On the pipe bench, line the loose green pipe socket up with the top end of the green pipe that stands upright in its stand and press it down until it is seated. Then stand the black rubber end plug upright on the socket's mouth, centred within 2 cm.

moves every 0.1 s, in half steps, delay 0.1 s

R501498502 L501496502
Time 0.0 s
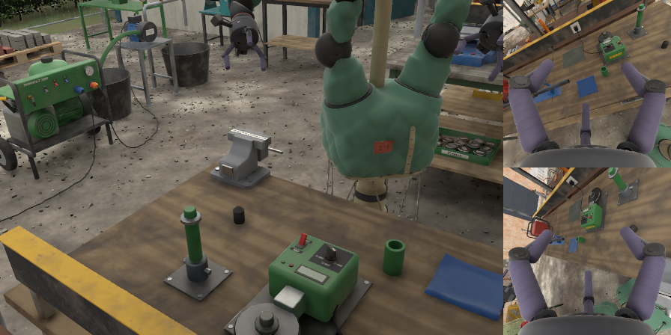C529 R494588563506544410406533510102e558507618 L629579514438535430423490563102e682514631

R509502494502500499497
R522512482504500499496
R542526462508502500500 L501498504
R561538441512502499500
R576548426514502498500
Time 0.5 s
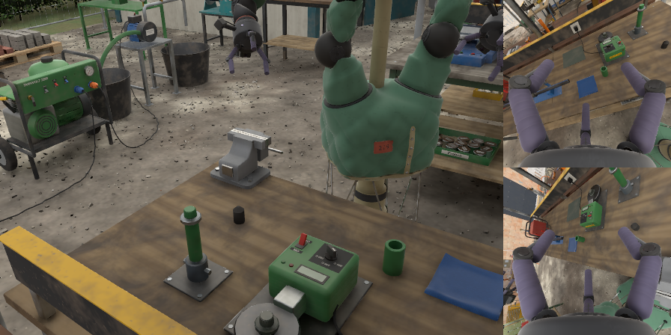C529 R497591559506546412406533511098e559507620 L629579514438535430423490563102e682514631

R586556417516502498500e503514584
R589560415518504497497e479522586
R591560412518504499500
R591560412518504499500
R592562410520504499500
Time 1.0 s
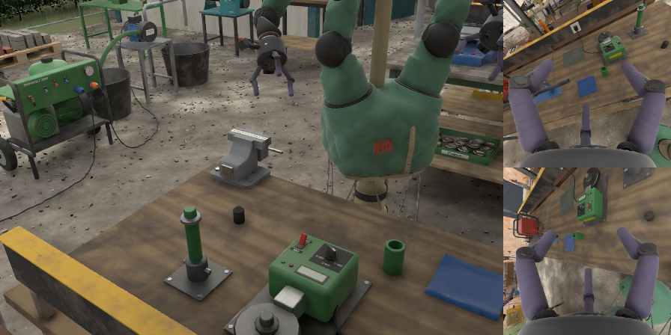C529 R514603541505556417407533516095e559509635 L629579514438535430423490563102e682514631

R594564409520504497500
R598564408520502497500
R598566408520502497496
R600566408520502499500
R600566410520502499495
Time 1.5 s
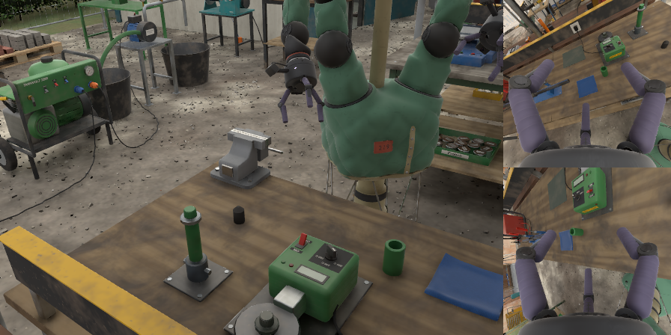C529 R531616522504566425408532523095e541516634 L629580514438535430423490563102e682514631

R600564410520502497500
R600564408518504497495
R599564406518504497500
R597566406518504497500
R595568405518502497500
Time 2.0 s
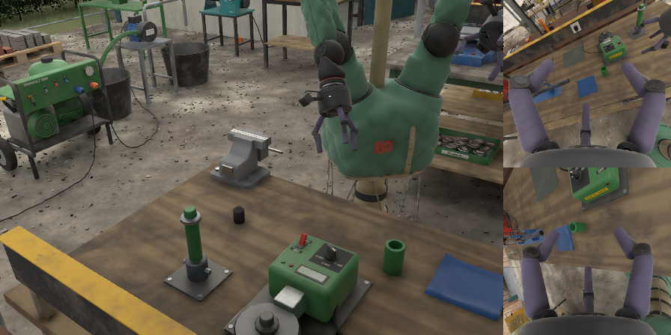C529 R550629503504576435409529529089e536529614 L629579514438535430423490563102e682514631

R591572406516502498500
R585576405516502498500
R577580407514502498497
R568582412512502499500
R556582421508502498500
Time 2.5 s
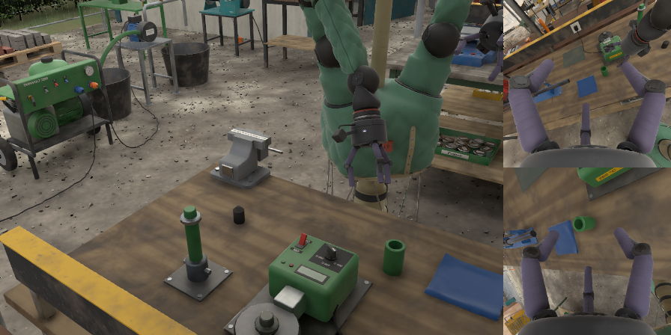C529 R567644484504583445410527534088e541538586 L629579514438535430423490563102e682514631

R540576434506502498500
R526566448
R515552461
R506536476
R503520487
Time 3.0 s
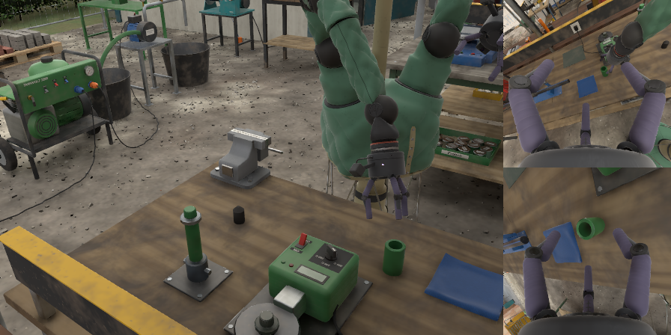C529 R574657473504585448410526536086e547549568 L629579514438535430423490563102e682514632

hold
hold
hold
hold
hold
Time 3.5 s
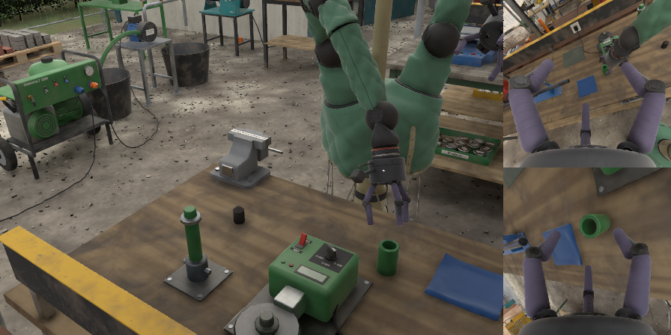C529 R574660471504585448410526536086e548551566 L629579514438535430423490563102e682514632

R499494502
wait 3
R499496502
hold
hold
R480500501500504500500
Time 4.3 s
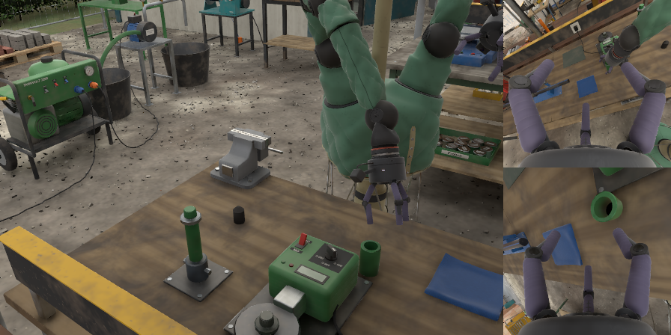C529 R574660471504585448410526536085e548551566 L629579514438535430423490563102e682514632

R458506499500508500497
R436518492500512500500
R428530486500514500492
R443544480
R464552474500506500488
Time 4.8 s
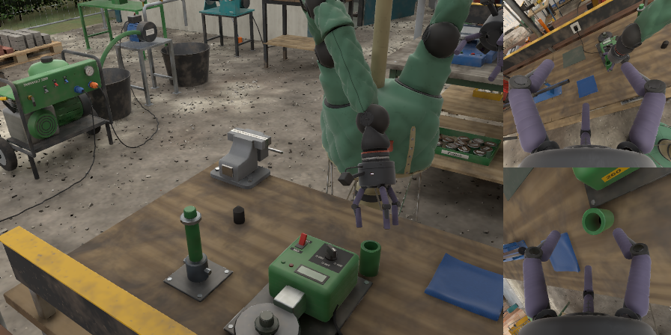C529 R566662470501585448412526540085e545553565 L629579514438535430423490563102e682514632

R485552473
R493546475
R499536482
R501526487
hold
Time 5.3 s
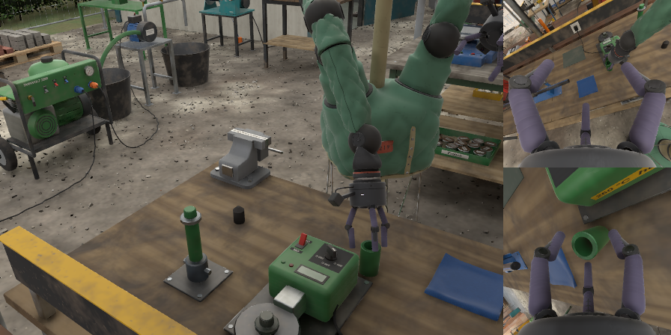C529 R561672465500585448413526543073e544561559 L629580514438535430423490563102e682514632

R499504498500500500497
hold
R501498502500500500474
hold
hold
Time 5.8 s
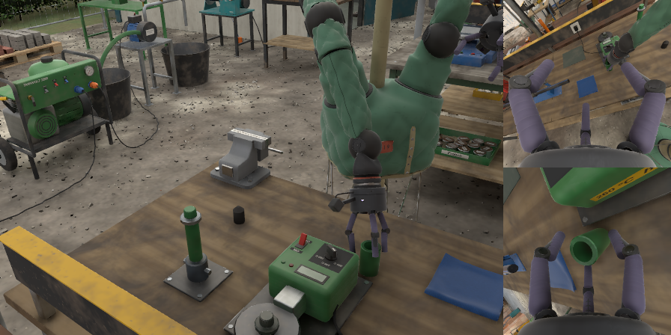C529 R561674464500586448413526543073e545563558 L629579514438535430423490563102e682514632

hold
hold
hold
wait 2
R509484512
R518464522
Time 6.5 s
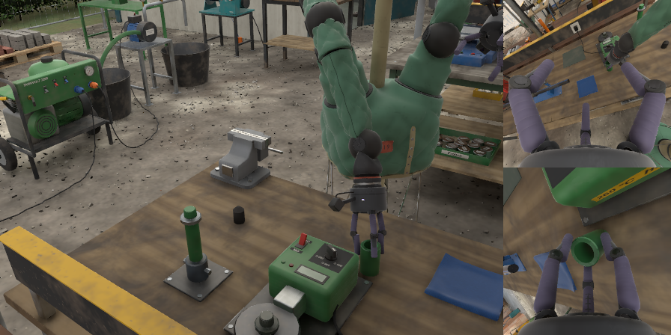C529 R561674464500585448413526543049e545563558 L629579514438535430423490563102e682514632

R530432536500502500500
R533404547500504500500
R517384549500508500500
R491372544500512500500
R452378529500518500500e478426558
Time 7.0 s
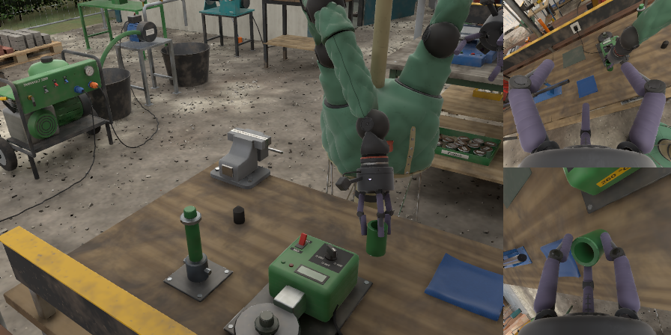C529 R566662470499585448414526544049e546553566 L629579514438535430423490563102e682514632

R416388512500522500500e469438545
R390406498502524499500e464456528
R375418487502526501500
R367426483502526501500
R365430482502528501500
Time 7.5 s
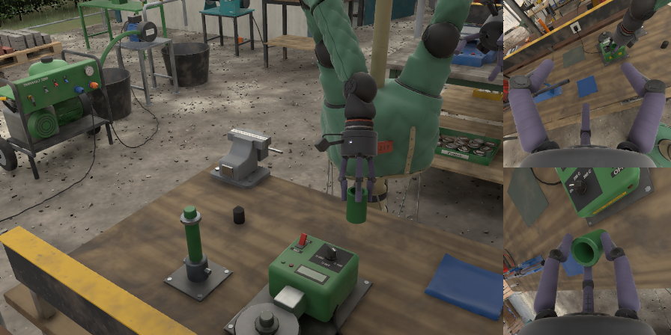C529 R553642472492585448420526554049e540541575 L629579514438535430423490563102e682514632

R364430480500528500500
R366430479500528500500
R364430480501528502500
R364430480501528502500
R368434479501526502500
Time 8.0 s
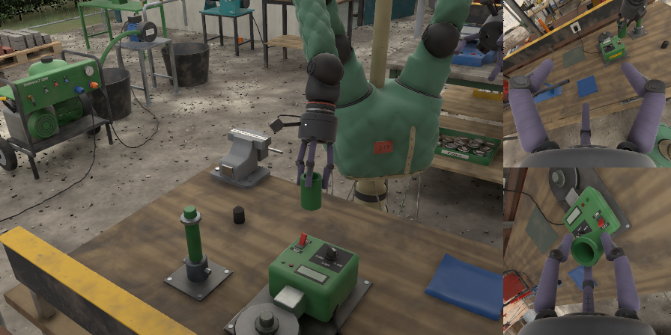C529 R524628468482586452433525570049e533536576 L629579514438535430423490563102e682514632

R371436480501524502500
R376442483501522502500
R380448486501520502500
R388458490500516500500
R395466493500514500500
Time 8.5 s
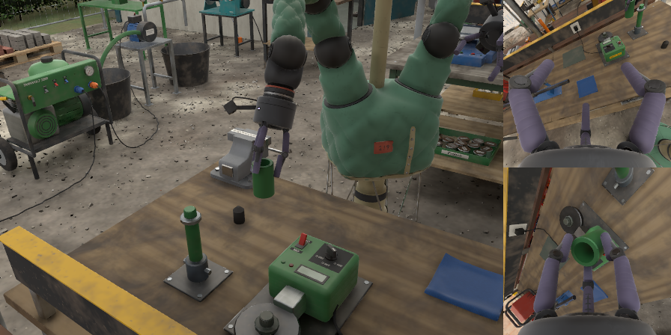C529 R498617464474586456445524580049e527536573 L629579514438535430423490563102e682514632

R401476495
R408484497
R417492499
R426496501
R440504499
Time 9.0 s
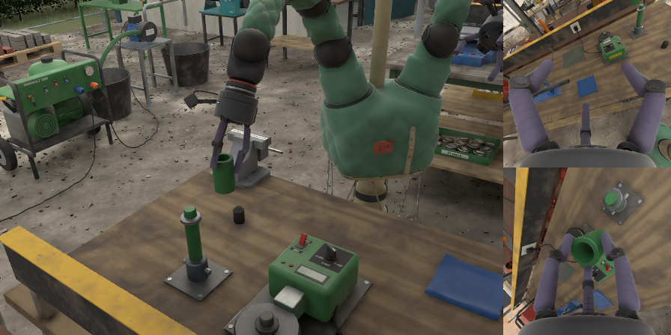C529 R478613462472586458450524583049e521540569 L629579514438535430423490563102e682514632

R452514500
R469522502
R484524502
R495522503
R499516504
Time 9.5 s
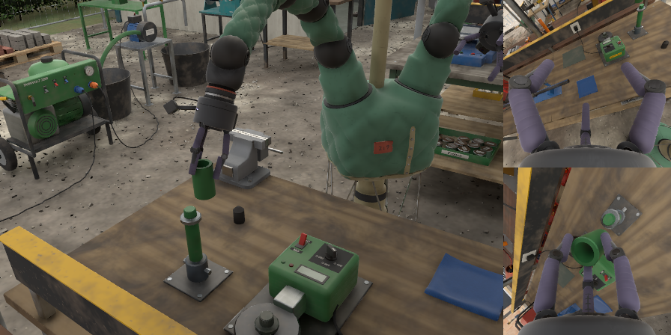C529 R469616462472586458450524583049e517543567 L628579514438535430423490563102e682514632

R501508504
hold
hold
hold
hold
hold
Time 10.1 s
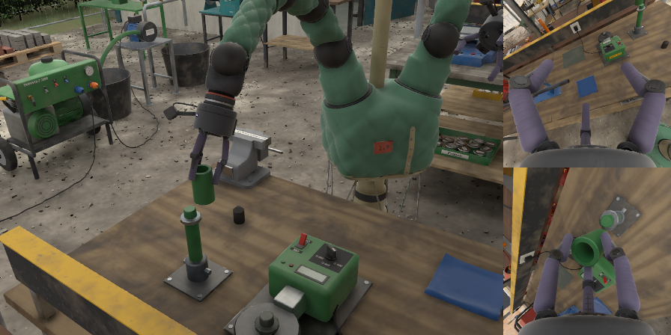C529 R469619462471586458450524583049e517544567 L629579514438535430423490563102e682514632

hold
R505494503
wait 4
R491498504
R477502506501500502500
R463508508
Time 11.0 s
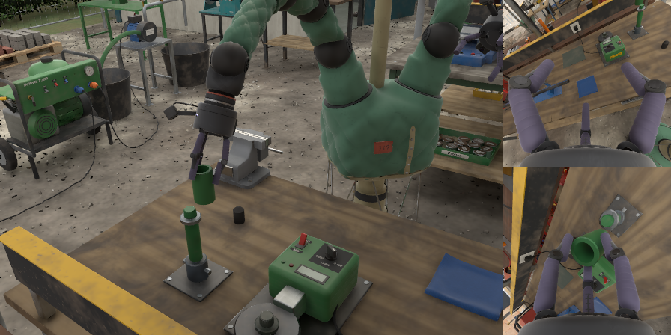C529 R468619462471586458450524583049e517544567 L629579514438535430423490563102e682514632

R454512508
R463516508501500502500
R472518505
R486516504
R495516503
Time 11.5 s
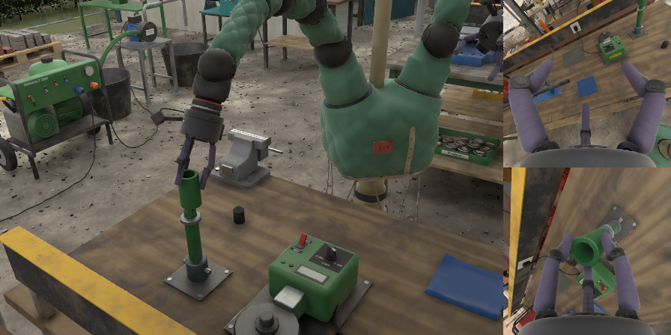C529 R461622463471586459450523583049e514547566 L628579514438535430423490563102e682514632

R499518504
R501518504
R503522503
R503524503
R503516503
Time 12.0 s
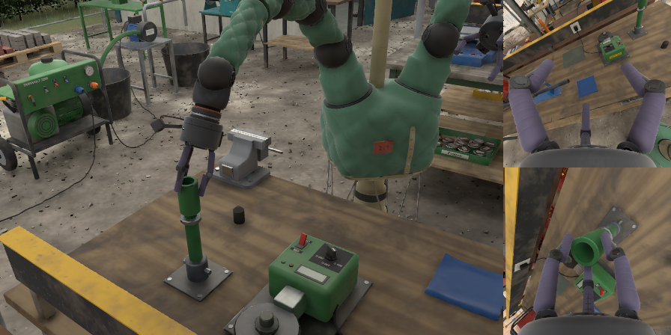C529 R460627463470586459450523583049e513549565 L629579514438535430423490563102e682514632

R503506503
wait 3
R503496503500500500490
R503500503500500500490
R503506503500500500490
R503510503
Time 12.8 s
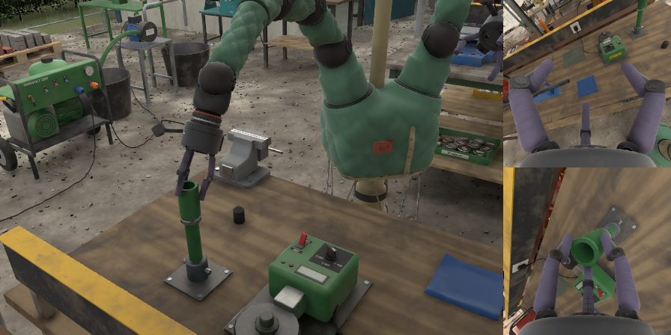C529 R460629463470586458450523583049e513550565 L629579514438535430423490563102e682514632

R503516503
R502520501
R502526501
R502530501
R502534501
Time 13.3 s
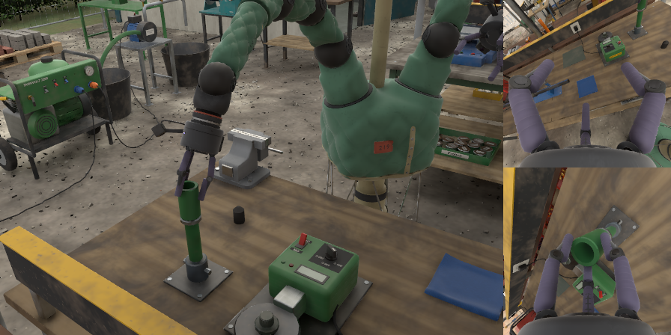C529 R460629463470586458450523583048e513550564 L629579515438535430423490563102e682514631

R502540501
R502544501
R502548501
R502554501e500530492
R498500499500500500500
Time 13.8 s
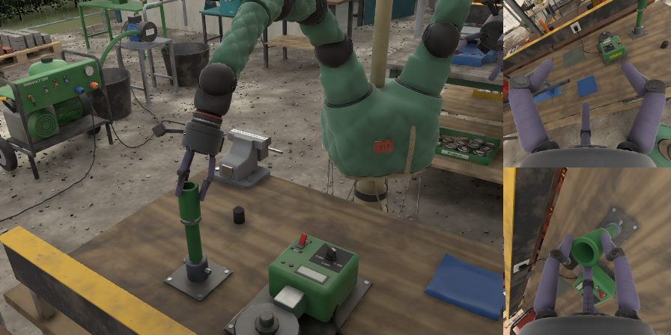C529 R460629463470585458450524583048e513551564 L629579515438535430423490563102e682514631

hold
hold
hold
hold
hold
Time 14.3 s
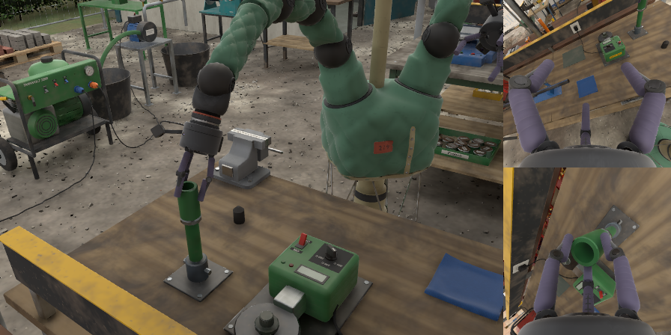C529 R460629463470586458450523584048e513551564 L629580514438535430423490563102e682514631

R500496500
R500494500
R500492500
R500490500
hold
hold
R500490500497500503521
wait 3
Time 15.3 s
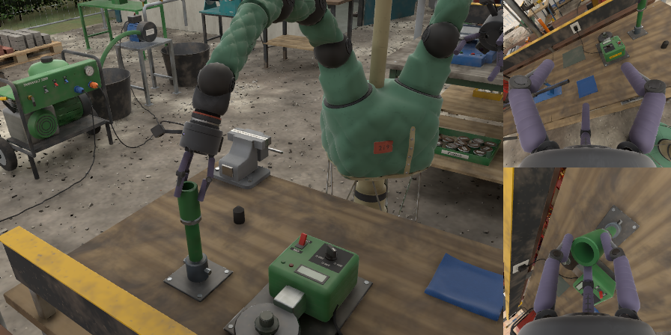C529 R460629463470586458450523584051e513551565 L628579514438535430423490563102e682514632

hold
R501496504
hold
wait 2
R506476509
R513456517
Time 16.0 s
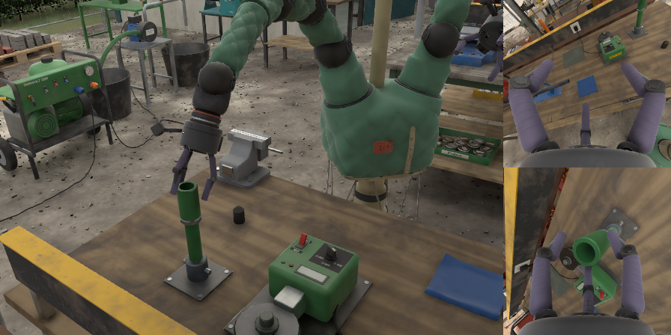C529 R459628463469585457450524583070e513550565 L629579514438535430423490563102e682514632

R523426531
R532414550
R543438576
R551480600499502498500
R557524613501504498500
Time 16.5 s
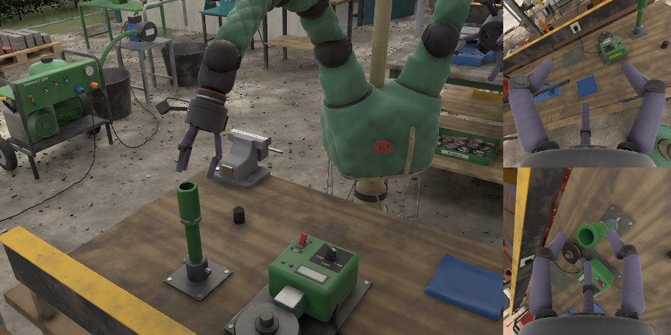C529 R464617469469585457450524583070e516541573 L629579514438535430423490563102e682514632

R556550620
R558564619499504498500
R556568620499504498500
R558570619
R558570617499504498500
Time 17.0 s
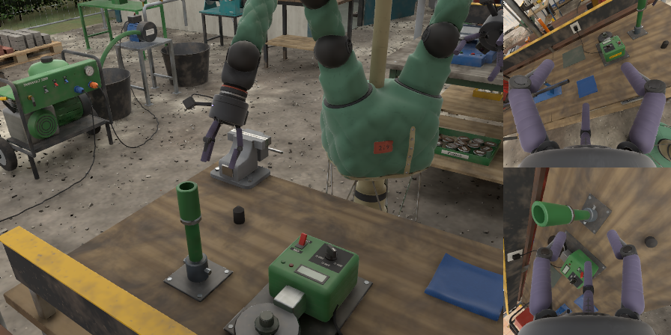C529 R474626492468585458452525584070e522533590 L628579514438535430423490563102e682514631

R558574617
R555578616501504498500
R552584612501504498500
R546590606
R538598591499504498500
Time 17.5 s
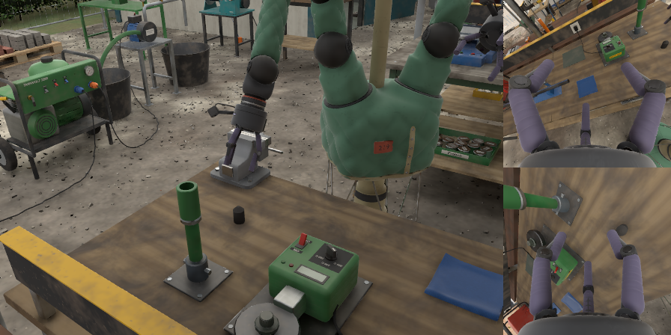C529 R485641514468585458455525586070e528534603 L629579514438535430423490563102e682514631

R529602571
R516596543499502498500
R501586520e500560484
R495566503e489546474
R491548496
